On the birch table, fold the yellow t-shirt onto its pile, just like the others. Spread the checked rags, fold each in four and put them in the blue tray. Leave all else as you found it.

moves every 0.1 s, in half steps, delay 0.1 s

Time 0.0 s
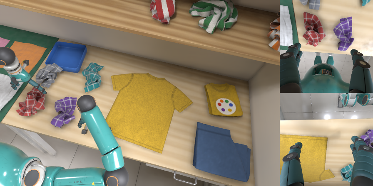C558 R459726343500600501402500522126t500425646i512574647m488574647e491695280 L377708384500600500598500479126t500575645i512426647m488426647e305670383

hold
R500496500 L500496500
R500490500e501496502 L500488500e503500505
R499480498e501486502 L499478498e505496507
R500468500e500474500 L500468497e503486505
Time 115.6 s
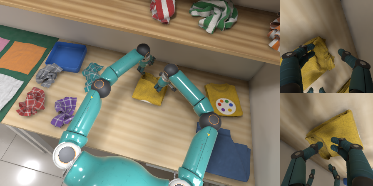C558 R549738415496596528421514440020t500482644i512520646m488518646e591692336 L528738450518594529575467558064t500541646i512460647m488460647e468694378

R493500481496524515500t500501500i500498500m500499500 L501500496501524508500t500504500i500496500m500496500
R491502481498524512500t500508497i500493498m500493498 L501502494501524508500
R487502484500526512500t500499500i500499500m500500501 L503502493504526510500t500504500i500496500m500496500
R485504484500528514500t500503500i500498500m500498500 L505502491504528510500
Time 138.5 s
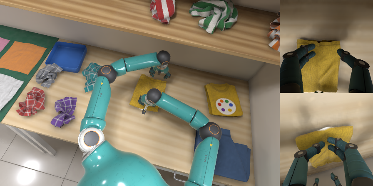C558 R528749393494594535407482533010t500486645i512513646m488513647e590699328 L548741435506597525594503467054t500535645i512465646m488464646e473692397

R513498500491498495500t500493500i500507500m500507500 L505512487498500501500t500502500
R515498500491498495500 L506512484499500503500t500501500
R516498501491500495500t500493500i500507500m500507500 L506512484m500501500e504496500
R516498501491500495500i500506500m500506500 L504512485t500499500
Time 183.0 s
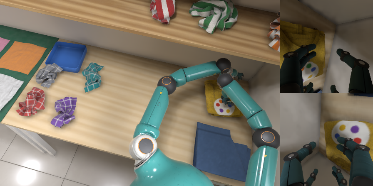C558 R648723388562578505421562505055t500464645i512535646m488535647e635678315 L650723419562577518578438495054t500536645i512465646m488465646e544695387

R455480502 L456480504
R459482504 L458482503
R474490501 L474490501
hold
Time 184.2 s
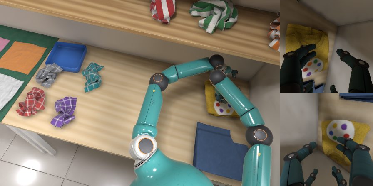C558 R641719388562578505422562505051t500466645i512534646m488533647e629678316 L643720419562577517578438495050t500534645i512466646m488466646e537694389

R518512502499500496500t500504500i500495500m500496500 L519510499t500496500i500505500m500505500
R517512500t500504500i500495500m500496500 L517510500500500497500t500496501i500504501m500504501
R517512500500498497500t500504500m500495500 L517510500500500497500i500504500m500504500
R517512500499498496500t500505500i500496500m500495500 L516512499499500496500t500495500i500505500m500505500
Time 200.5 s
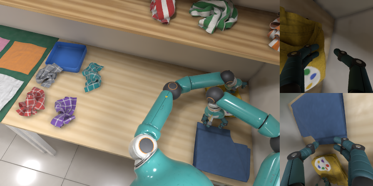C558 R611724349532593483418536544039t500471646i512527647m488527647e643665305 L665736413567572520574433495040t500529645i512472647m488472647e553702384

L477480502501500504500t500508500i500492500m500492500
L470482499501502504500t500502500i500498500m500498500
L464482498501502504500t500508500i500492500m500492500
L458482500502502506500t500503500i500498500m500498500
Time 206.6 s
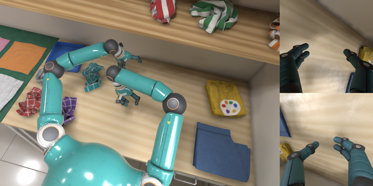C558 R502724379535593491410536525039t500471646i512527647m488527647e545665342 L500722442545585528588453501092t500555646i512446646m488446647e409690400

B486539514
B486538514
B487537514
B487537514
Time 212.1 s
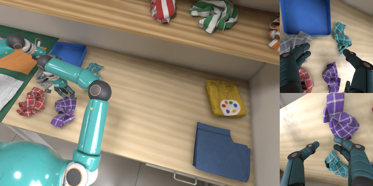C558 R420726389519598489416522549037t500472646i512527647m488526647e472667356 L390718438541587527590466473086t500553645i512450647m488450647e304689383

R502506508503520505500t500501500 L478496482505522505500t500498500m500501500
R501506506503520505500 L478496480505522503500t500496500i500503500m500503500
R504508507503520505500 L479498480505524503500t500499500m500501500
R504508507503520504500 L481498479505524503500t500497500i500502500m500503500
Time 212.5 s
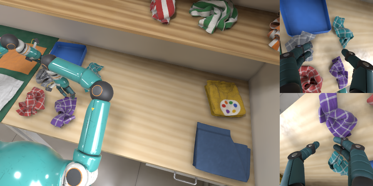C558 R420727391514598489424518562036t500473646i512526647m488526647e474668356 L385717434543587524585470456081t500549645i512451647m488451647e300689380

R504508507503520504500t500501500i500499500m500499500 L483498477505524505500t500499500m500501500
R501508506503520504500 L485498477505524505500t500497500i500503500m500503500
R501508506503520504500 L485500477505524503500t500499500i500501500m500501500
R501508506505520503500 L485500477506524501500t500497500i500503500m500503500
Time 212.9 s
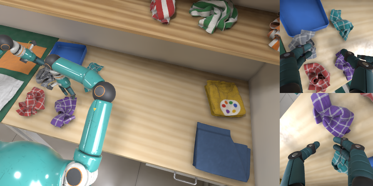C558 R421729392510599489433514573035t500474646i512526647m488526647e476669356 L382716429544588520576475440076t500547645i512453647m488453647e296689378

R501508506505520503500 L485500477506524499500t500499500i500501500m500501500
R499510506503520504500e504496497 L486500474507526496500t500498500i500503500m500503500
R497512507503522504500e504498497 L486502474509526496500t500500501i500501500m500501500
R497512507504522501500 L486502474509528494500t500500501
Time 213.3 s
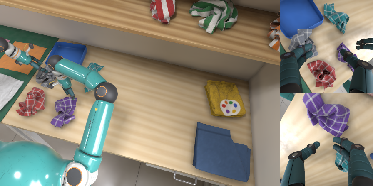C558 R421731394505599491445510583034t500474646i512525647m488525647e477668355 L379717423549586516563478426073t500545645i512455647m488455647e290689373

R499514506504520501500i500499500m500499500 L486502474509528492500t500499500
R497512507504520501500 L486500474510528490500t500496500i500503500m500503500e471496469
R497514505502520502500 L486502474510528488500t500498500i500502500m500502500e470492465
R497514505502518502500 L486504474510528488500t500496500i500504500m500504500
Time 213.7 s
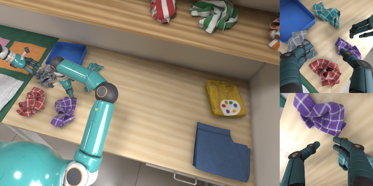C558 R420734395503600493459507591034t500474646i512525647m488525647e478669355 L376717418557581511545481413070t500543646i512457647m488457647e284689366

R497516507502518502500 L487504476510528488500t500499500i500502500m500502500
R497514507504520501500 L489502476511528485500t500497500i500502500m500503500
R497514505504520501500t500501500 L491504477511528485500t500500499m500501500
R496514503502518502500 L491504477509528486500
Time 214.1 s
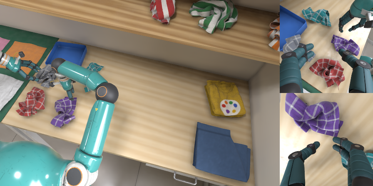C558 R420737397501600496472504596034t500474646i512525647m488525647e478670356 L373717412567574505524485404065t500541646i512459647m488459647e279688360

R495514505502516502500 L491504477509528486500t500499500
R495514505502516500500 L492504479509526486500t500499500i500501500m500501500
R496514503502516500500 L492504479509526486500i500500499m500501500
R496512503502514500500 L494504481507524486500t500496500i500503500m500503500
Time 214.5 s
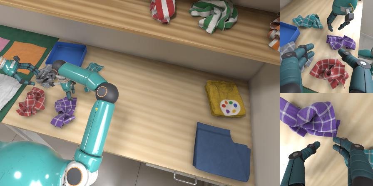C558 R419740398500600497485503599033t500475646i512525647m488525647e478671356 L372718407574567496503490401064t500540645i512460647m488460647e277687356

R496512503502512500500 L494504483508522488500t500499500i500502500m500502500
R496510503504512499500 L494504483508520490500t500497500i500503500m500503500
R496510503502512500500e494494499 L495504485506518491500t500499500i500501500m500501500
R496508503502510500500 L497504486504516491500t500501500
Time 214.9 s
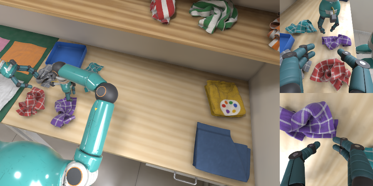C558 R418743399500600499494501600033t500475646i512525647m488525647e477671356 L371719403578561488487497401059t500538645i512462647m488462647e276687354

R496508503502508500500 L496504489504514491500t500501500
L497502495503508495500
hold
hold
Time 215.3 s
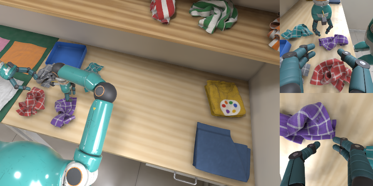C558 R418744399500600500499500600033t500475646i512525647m488525647e476671357 L370719401580557483479500402059t500538645i512462647m488462647e275687354

hold
R500508500
R502516500
R502524500498500500500
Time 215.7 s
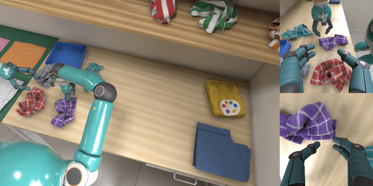C558 R418746399500600500499500600033t500475646i512525647m488525647e476671357 L370719401580557483479500402059t500538645i512462647m488462647e275687354

R502528500
R502532502
R502532500
R502532500498502500500
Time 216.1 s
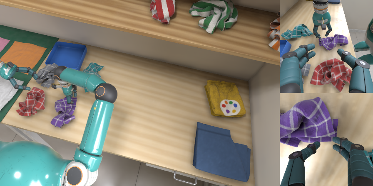C558 R418752399500600499499501600033t500475646i512525647m488525647e477675358 L370719401580557483479500402059t500538645i512462647m488462647e275687354

R500530500
R500526502
R502518500
R502510500
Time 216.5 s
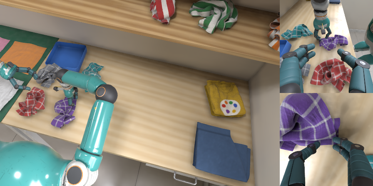C558 R419758399500600499500501600033t500475646i512525647m488525647e476678359 L370719401580557483479500402059t500538645i512462647m488462647e275687354

hold
hold
hold
hold
R500506500
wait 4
R502506498m500500499
Rt500503499i500498500m500497499
Rt500506498i500496499m500495499
R501506496t500503499i500499500m500499500
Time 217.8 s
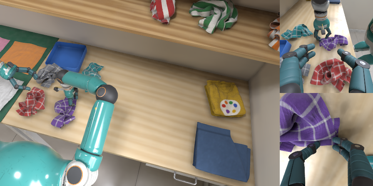C558 R419758399500600499500501600030t500476645i512523646m488523646e477678359 L370719401580557483479500402059t500538645i512462647m488462647e275687354

Rt500507498i500494499m500495499
Rt500500501i500500501m500499500
R500506498t500505499i500496500m500495499
Rt500498501i500502501m500501501
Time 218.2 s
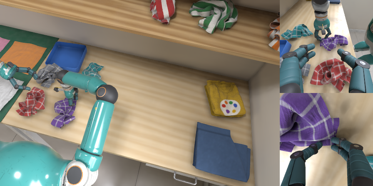C558 R419758399500600499500501600021t500481644i512520645m488519646e477678359 L370719401580557483479500402059t500538645i512462647m488462647e275687354

R499506496t500503499i500498500m500497500
Rt500499501i500499501m500499501
R501506496t500502500m500499500
Rt500508498i500494499m500494498
Rt500500501i500501501m500499500
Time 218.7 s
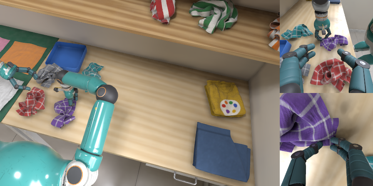C558 R419758399500600499500501600018t500483644i512518645m488517646e477678359 L370719401580557483479500402059t500538645i512462647m488462647e275687354

Rt500503499i500497500m500496499
R499504496t500497502i500501502m500502502
Rt500499501i500499501m500500501
R501504496t500499501i500502501m500501501
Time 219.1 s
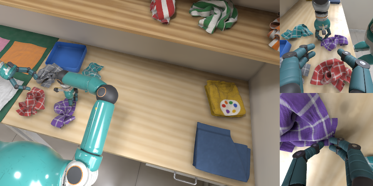C558 R419758398500600499500501600014t500484645i512516645m488515646e477678359 L370719401580557483479500402059t500538645i512462647m488462647e275687354

R501506496t500506498i500497500m500496499
Rt500501500i500501501m500500501
Rt500505498i500497500m500496499
Rt500499501i500500501m500500501
R501506496t500502499i500499500m500498499
Rt500507497i500495499m500494498
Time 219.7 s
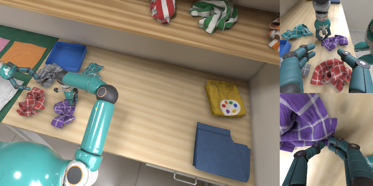C558 R419758398500600499500501600008t500488644i512514645m488512646e477678359 L370719401580557483479500402059t500538645i512462647m488462647e275687354

Rt500500501i500498501m500499501
Ri500499502
Rt500498502i500502502m500501501
Rt500506498i500497500m500496499
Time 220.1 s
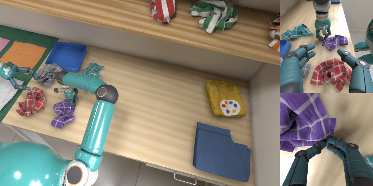C558 R419758398500600499500501600004t500489645i512511645m488509646e477678359 L370719401580557483479500402059t500538645i512462647m488462647e275687354

Rt500499500i500502501m500501500
R501506496t500505498i500497499m500496499
Rt500510495i500492497m500492496
R501506496t500502502i500499502m500498502
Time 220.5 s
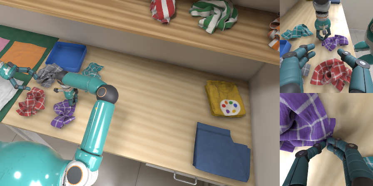C558 R419759398500600499500501600000t500493643i512509644m488507645e477678359 L370719401580557483479500402059t500538645i512462647m488462647e275687354

Rt500499503i500501503m500500502
R500504498t500499503i500501503m500500502
Rt500503501i500499502m500497501
Ri500498502
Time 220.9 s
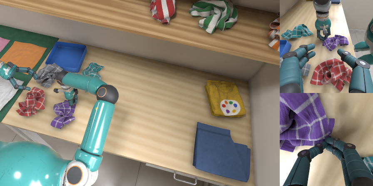C558 R419758397500600499500501600000t500495645i512506645m488505646e478678359 L370719401580557483479500402059t500538645i512462647m488462647e275687354

Rt500504500i500497501m500496500
R500506498i500496501
Rt500506497i500497499m500496498
Rt500517490i500488494m500486493
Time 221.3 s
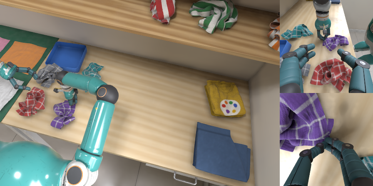C558 R419758397500600499500501600000t500496646i512503647m488503647e477678359 L370719401580557483479500402059t500538645i512462647m488462647e275687354

Rt500527483i500481489m500478488
Rt500528480i500479487m500476486
Rt500526481
Rt500525482i500480488m500479487
